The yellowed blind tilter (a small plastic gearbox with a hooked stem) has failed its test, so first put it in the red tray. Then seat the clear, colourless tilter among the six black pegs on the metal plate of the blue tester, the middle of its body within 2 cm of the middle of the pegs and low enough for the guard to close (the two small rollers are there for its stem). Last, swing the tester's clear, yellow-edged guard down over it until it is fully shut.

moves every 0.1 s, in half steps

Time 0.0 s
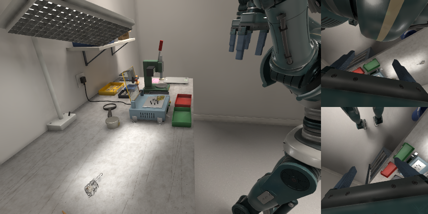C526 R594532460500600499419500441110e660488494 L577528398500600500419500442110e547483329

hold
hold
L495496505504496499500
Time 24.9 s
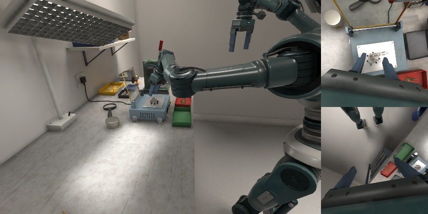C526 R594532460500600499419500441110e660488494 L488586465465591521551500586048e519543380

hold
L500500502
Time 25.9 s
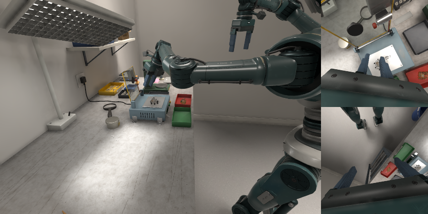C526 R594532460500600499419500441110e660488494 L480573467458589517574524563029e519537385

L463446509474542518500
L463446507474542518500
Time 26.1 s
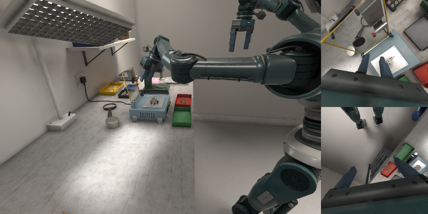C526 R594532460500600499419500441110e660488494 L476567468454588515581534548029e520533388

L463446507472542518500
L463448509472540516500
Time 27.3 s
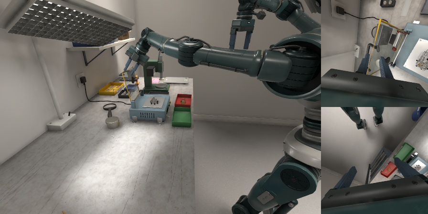C526 R594532460500600499419500441110e660488494 L455557473442581509580558487029e527524406

hold
hold
hold
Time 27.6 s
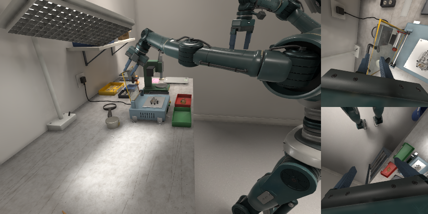C526 R594532460500600499419500441110e660488494 L455558473442581509580558487029e528524406

L508500499500500502500
L516502498
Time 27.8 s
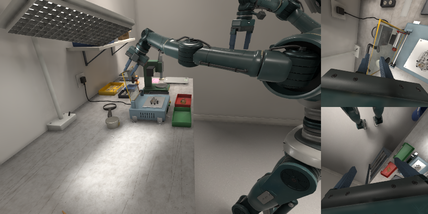C526 R594532460500600499419500441110e660488494 L455558473442581509580559487029e527524405

L525500494501500504500
L535500493501500506500
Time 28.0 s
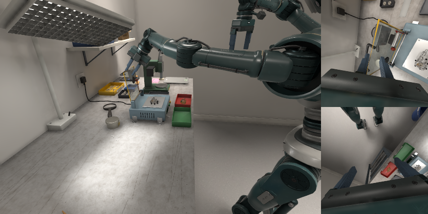C526 R594532460500600499419500441110e660488494 L458557473440580510579560487030e525525402

L543504492501500506500
L549508491501500506500
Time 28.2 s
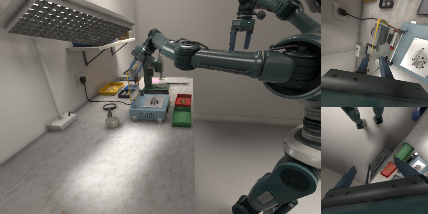C526 R594532460500600499419500441110e660488494 L463557472438578510577563487030e523525397

L557512490501500508500
L563518489501498510500
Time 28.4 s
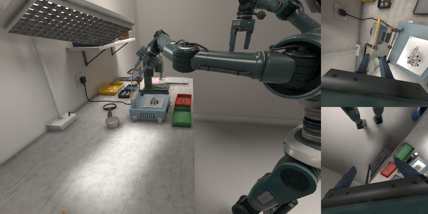C526 R594532460500600499419500441110e660488494 L469558471436576511575565488030e521526393

L567522488501498510500
L569526490501500510500
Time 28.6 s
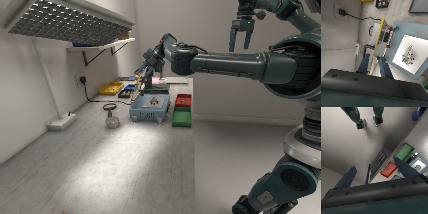C526 R594532460500600499419500441110e660488494 L476560469433573511572568488029e520528389

L567532490501500510500
L561540491501500510500
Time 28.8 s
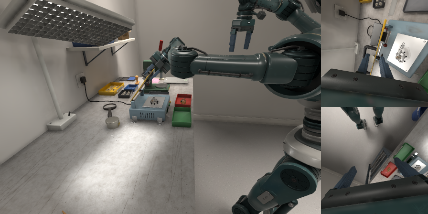C526 R594532460500600499419500441110e660488494 L484564468430571512570571489029e519529387

L557548490501500508500
L555552490501500506500
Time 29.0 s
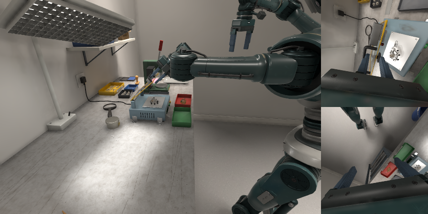C526 R594532460500600499419500441110e660488494 L491569467428568512568573489029e519532386

L548554493501498504500
L538556495501498504500
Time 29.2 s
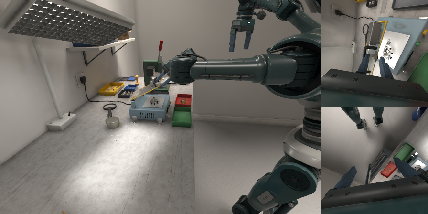C526 R594532460500600499419500441110e660488494 L497575466427567512566574489029e519535387

L528554496501500504500
L518548497
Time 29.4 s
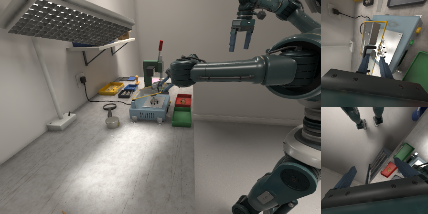C526 R594532460500600499419500441110e660488494 L501581465426566512565575489029e520537387

L508536499500500502500
L502530500500500502500
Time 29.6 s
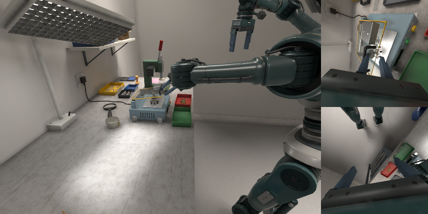C526 R594532460500600499419500441110e660488494 L503585465426566512565575489029e520539388

L498522500
L496518501500498502500
